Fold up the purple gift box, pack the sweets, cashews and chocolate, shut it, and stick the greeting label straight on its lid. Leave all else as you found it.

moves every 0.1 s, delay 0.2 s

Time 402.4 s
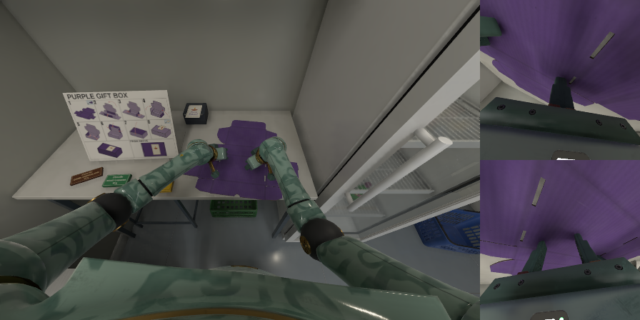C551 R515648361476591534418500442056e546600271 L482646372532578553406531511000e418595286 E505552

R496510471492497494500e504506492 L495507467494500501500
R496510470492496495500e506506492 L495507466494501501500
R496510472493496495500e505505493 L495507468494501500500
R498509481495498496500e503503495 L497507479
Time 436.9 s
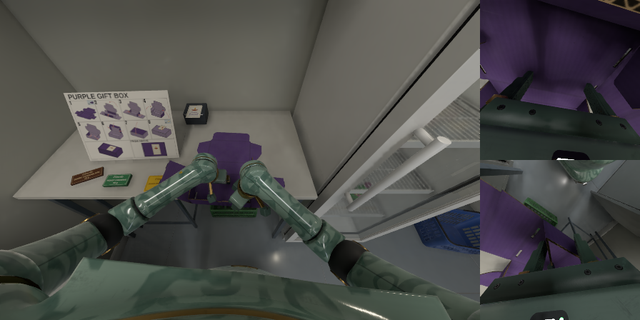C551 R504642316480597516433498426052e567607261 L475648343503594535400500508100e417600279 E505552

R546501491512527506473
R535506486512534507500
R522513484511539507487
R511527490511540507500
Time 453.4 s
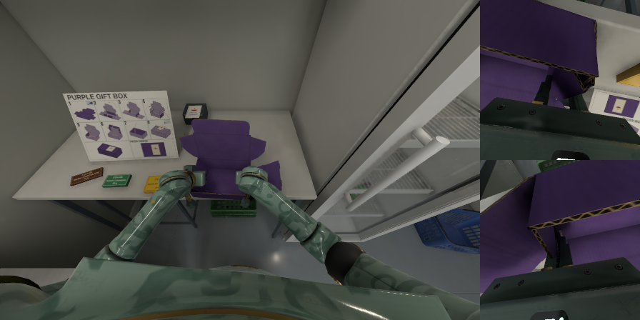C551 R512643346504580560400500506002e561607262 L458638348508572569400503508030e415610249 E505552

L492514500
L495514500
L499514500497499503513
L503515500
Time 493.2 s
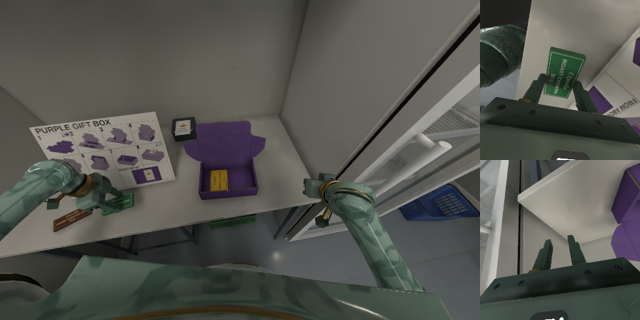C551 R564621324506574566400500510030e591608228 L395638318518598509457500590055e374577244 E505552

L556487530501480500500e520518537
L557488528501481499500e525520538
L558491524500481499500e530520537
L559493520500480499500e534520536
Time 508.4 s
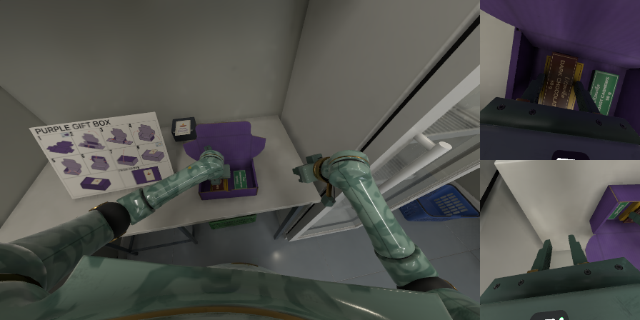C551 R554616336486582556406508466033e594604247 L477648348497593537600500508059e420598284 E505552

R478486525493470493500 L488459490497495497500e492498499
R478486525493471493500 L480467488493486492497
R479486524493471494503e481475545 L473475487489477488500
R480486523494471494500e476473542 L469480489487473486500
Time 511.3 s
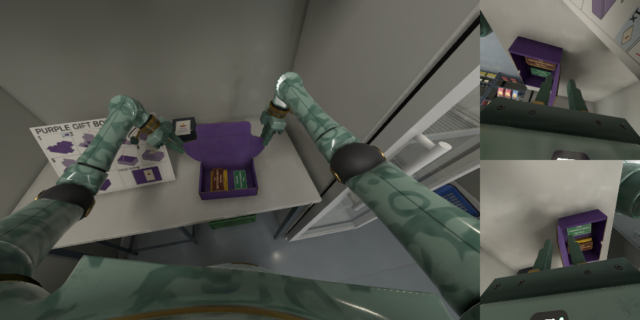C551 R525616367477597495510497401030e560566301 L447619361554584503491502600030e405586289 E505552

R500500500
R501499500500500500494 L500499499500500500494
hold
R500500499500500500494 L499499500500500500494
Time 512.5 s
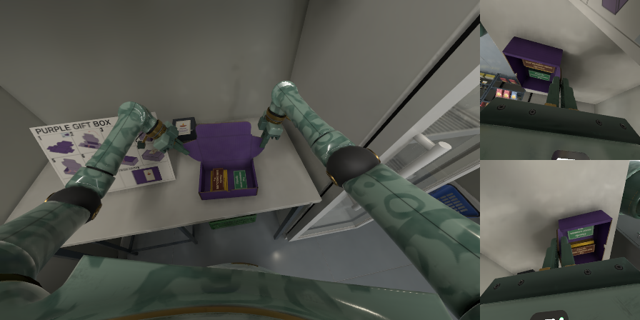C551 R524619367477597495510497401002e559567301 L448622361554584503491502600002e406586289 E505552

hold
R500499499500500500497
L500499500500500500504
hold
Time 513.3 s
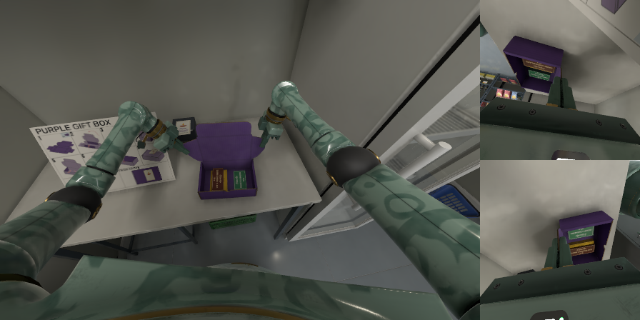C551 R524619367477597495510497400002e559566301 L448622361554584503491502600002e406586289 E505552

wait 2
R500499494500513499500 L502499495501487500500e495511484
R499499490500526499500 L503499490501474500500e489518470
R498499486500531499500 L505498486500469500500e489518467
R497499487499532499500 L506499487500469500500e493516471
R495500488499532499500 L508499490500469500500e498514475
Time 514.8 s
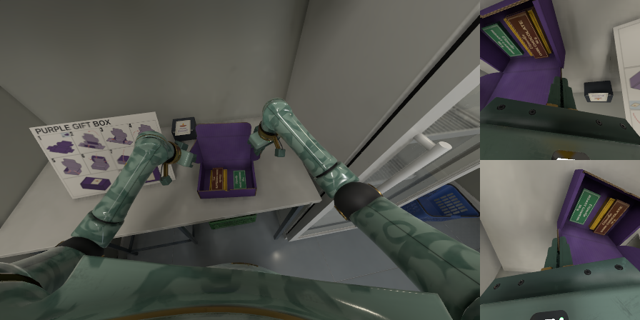C551 R519619356488597521414500449002e567585289 L456621351519583552407499536002e410604265 E505552

R492507487515525506500 L510508491516476498500
R495512485521518507500 L506512489522483499500e499506467
R499516484526510507500 L503516488527490501500e483500466
R501519484530504506500 L500519489530496503500e479497468
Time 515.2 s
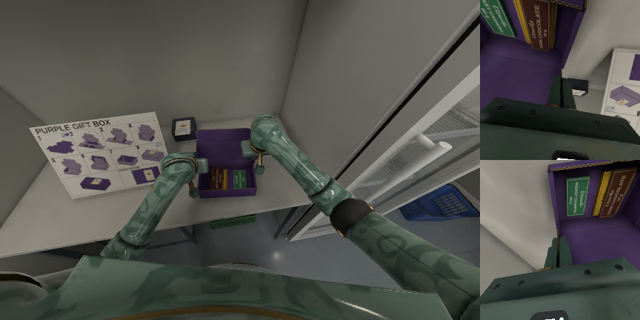C551 R515621351496592540401501488002e566593281 L461624348497572569400500495003e423611255 E505552

R501519486529501505500 L499518490529499504500e487497474
R501512491518500503500 L499512494518500503500e495499485
R501505496506499502500 L499506498e501500496
R500501499501499502500 L499502501
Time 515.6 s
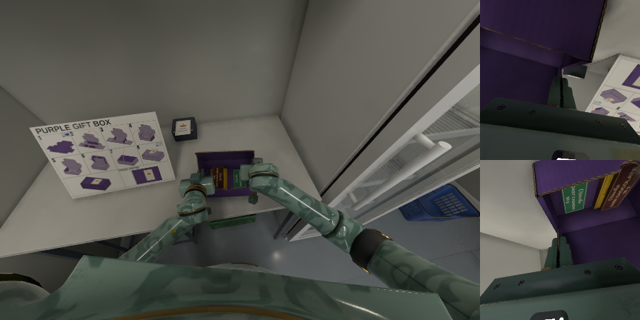C551 R515629345496565576400498496002e578603265 L462631343490534594401503489002e415610240 E505552

hold
hold
R500499499500499501514
hold
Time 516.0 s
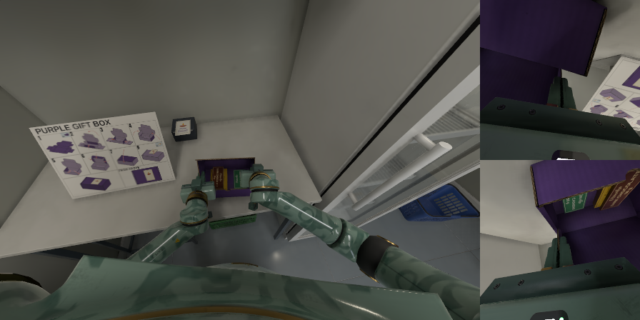C551 R515629344496563577400497496002e578603264 L462632342490532594401503489002e416610240 E505552

R500500500
R500501500500500501500
R500498498
R501487485
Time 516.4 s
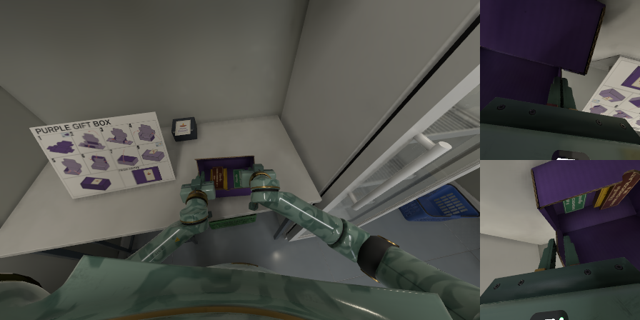C551 R515629344495563577400497496016e579603264 L462632343490533594401503488002e416610240 E505552

R504476472500499500508e507505487
R513469474499497497500e513501491
R522466485497494493512e517495499
R527466497495490489500e518489509
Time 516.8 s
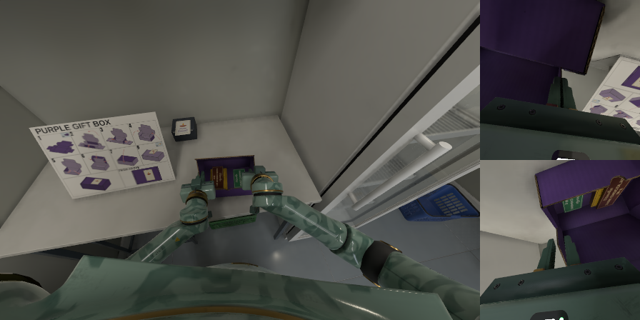C551 R515624338494563577400496495024e580604261 L462632343490533594401503488002e416610240 E505552

R526467505494487486507e516484519
R515469508492482483500
R502470509491478480508
R490472508491476479500
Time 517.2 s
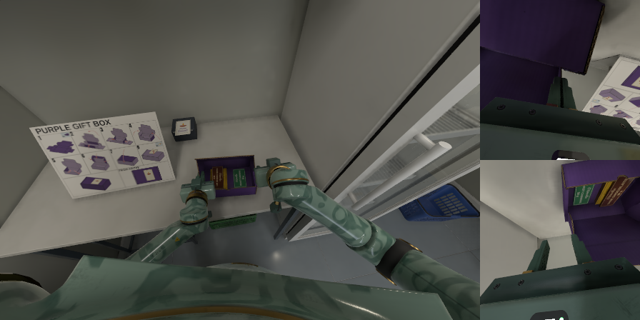C551 R525610335493569572402509482043e588600264 L462632343490533594401503488002e416610240 E505552

R483475507491476480505
R477479506491475480500
R472482506491474481500
R465487505492473483500
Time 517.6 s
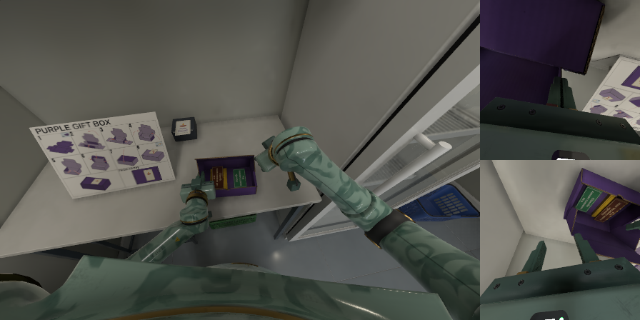C551 R523598338493580559420531448056e583591279 L462632343490533594401503488002e416610240 E505552

R461491505493473485500
R458493505494472486500
R455495504494471486503
R454496504494471486500
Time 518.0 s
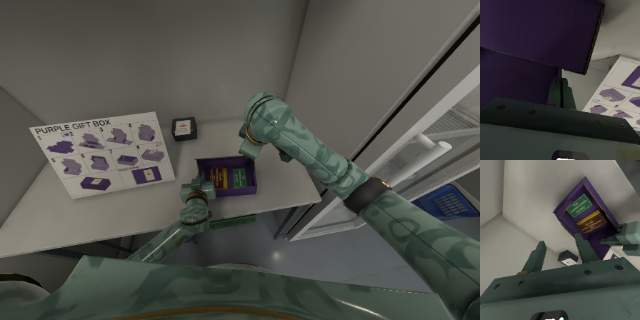C551 R506592342494589545462540416056e566577295 L462632343489533594401503488002e416610240 E505552

R458496504494474487500
R474497502497484493500
R490499500499494498500
R500500500
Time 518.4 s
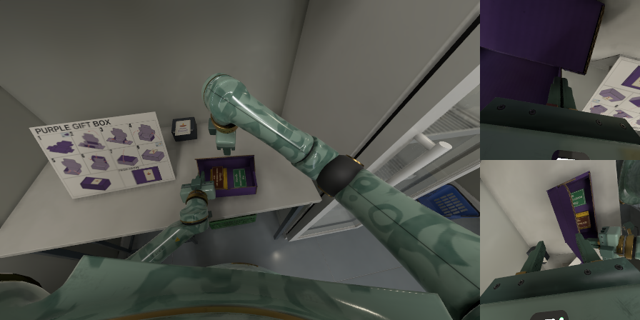C551 R488590344497594534506534406059e550569299 L462632343489533594401503488002e416610240 E505552

hold
hold
hold
R500510504
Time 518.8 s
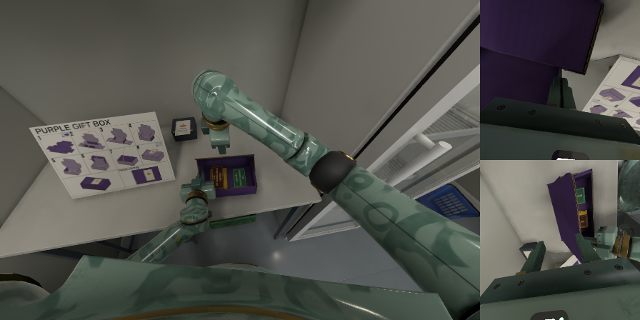C551 R487590344497594534508534406059e549568299 L462632343489533594401503488002e416610240 E505552

R500520507500500500504
R500524502497500500500
R500523494494500500507
R501525490492500500500
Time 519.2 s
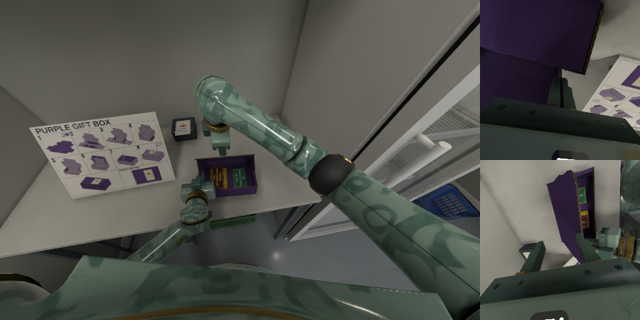C551 R487596346497594533508533406063e549571297 L462632343489533594401503488002e416610240 E505552

R501528490491500499500
R500529493492500499500
R500528497493500499489
R500525500491500499500
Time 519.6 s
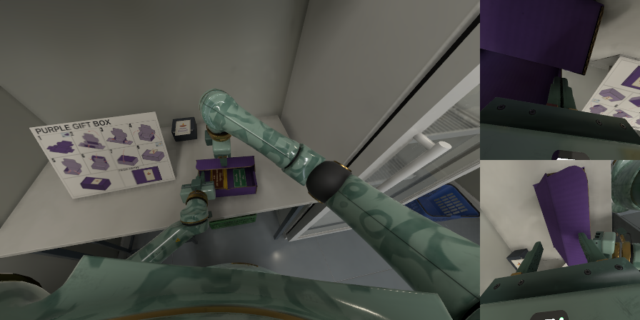C551 R487606342498598521508521403070e548575295 L462632343489532594401503488002e416610240 E505552

R500522503489500499478
R499518505493500500500
R499514506499500500490
R500512505507501501500
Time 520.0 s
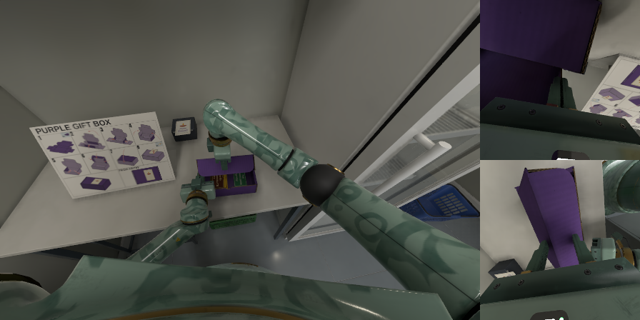C551 R487615343499600509509509401047e544574295 L462632343489532594401502487002e416610241 E505552

R500511503513501502490
R501509504515500502489
R501509503514500501500
R501508502509501501497
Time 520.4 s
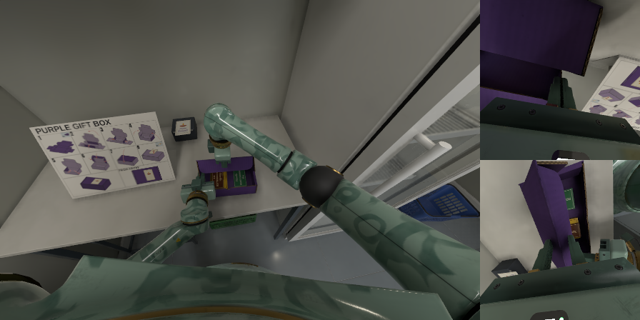C551 R487617346498598521508521403028e548578294 L462633343489532594401503488002e416610240 E505552

hold
hold
R501506499 L500498500501500500512
hold
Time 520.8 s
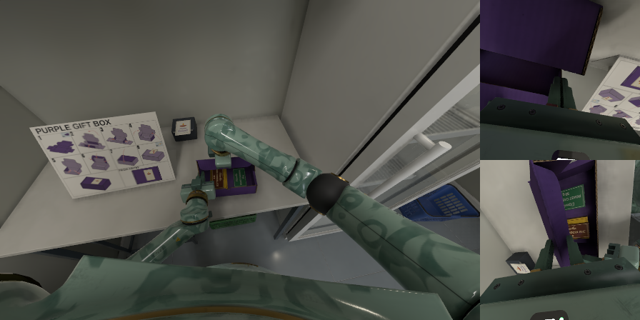C551 R487618346497594533508533406026e550580293 L462632343489533594401503487002e416610241 E505552

hold
hold
hold
R500500500500500500500 L500500500
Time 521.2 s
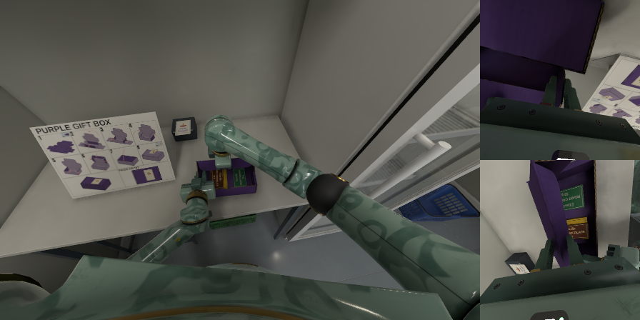C551 R487619346497595532508532406026e550580293 L462632343489532594401503487014e416610241 E505552

hold
hold
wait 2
R500502501 L503494483500500500503
R500504502500501499500 L505489465500500499504
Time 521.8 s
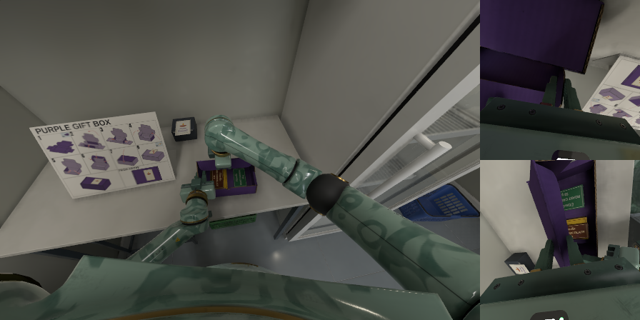C551 R487619346497595532508532406025e550580292 L462632343489532594401503487014e416610240 E505552

R500505502 L503486458
R501504501501500500500 L497485462500500500506e489492472
R501508497506500501500 L481483471e476487477
R501514493513500501503 L468482480e467482482
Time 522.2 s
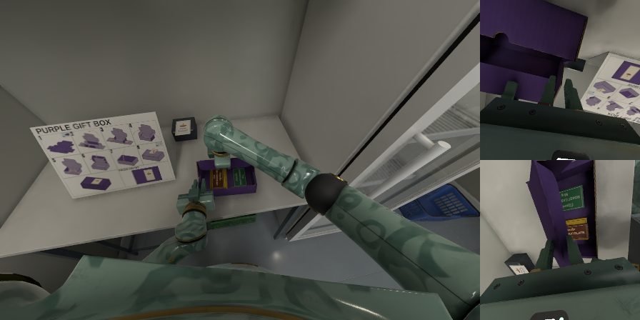C551 R487619347497595533508533406025e549580293 L462626327490532594401503488024e413608229 E505552

R500517490516499501500 L475488490
R500516490517499502500 L490495497
R501517490516499502500
R501518490516500502500
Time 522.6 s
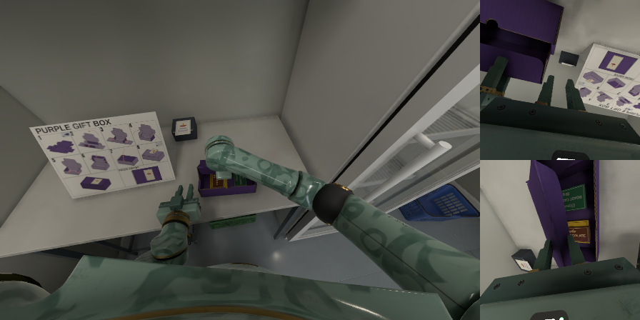C551 R487624344496587549508550414029e554585289 L454621322490532594401503488024e404603224 E505552

R501519491516500502500
R501518491513500502505
R501511493501500500500
R501505495489500499500
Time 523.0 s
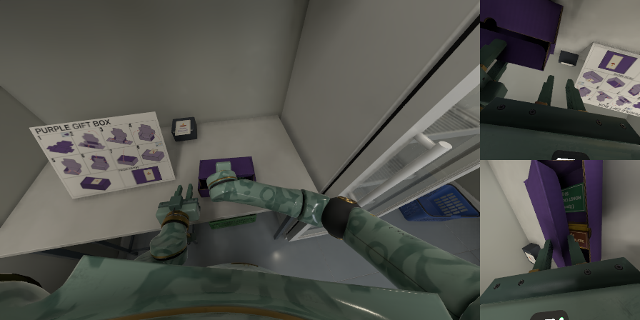C551 R487631340494572569507569428030e560592283 L453621322489532594401503488024e404603223 E505552

R500501496483500498500 L500500500
R500500497482500498506
R500500497482499498500
R501499496482499498504
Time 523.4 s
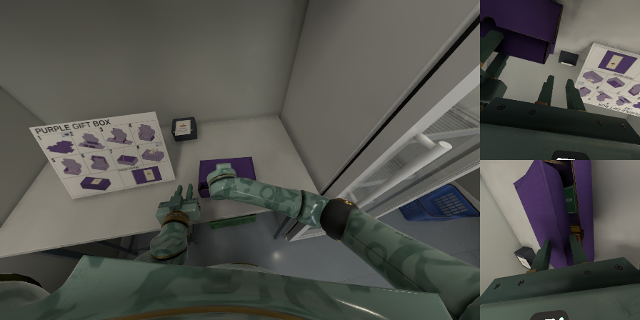C551 R487633338495582557508557418042e559592283 L453621322489532594401503488024e404603223 E505552

R501500496482500498500
R500499495483500498526e488490508
R501501491485500498500
R501502487488500499507
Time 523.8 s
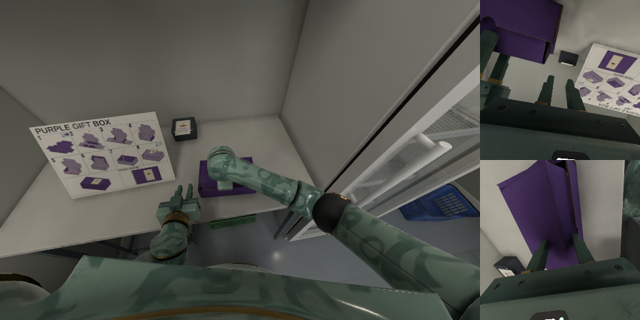C551 R487633336497595531509531405073e553588286 L453621322489532594401503488024e404603223 E505552

R502509487492500500500
R501516490
R501520494
R500519496
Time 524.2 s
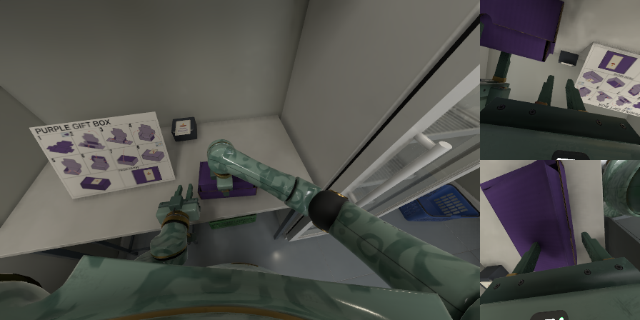C551 R488636331498598519510520402080e552589285 L453621322489532594401503488024e404603223 E505552

R500511498
hold
hold
hold
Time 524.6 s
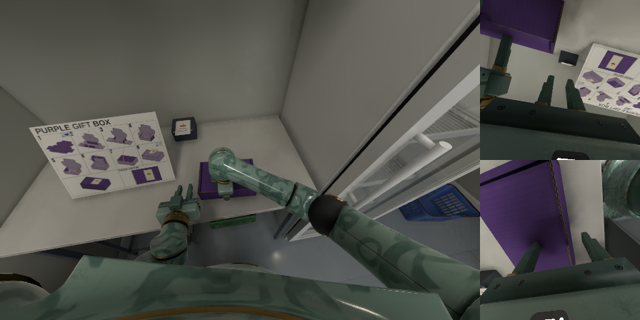C551 R488641330498598519510520402080e552590284 L453621322489532594401503488024e404603223 E505552

hold
hold
L499501499
hold
L500500500
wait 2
R501475497
R501453496
R501462498
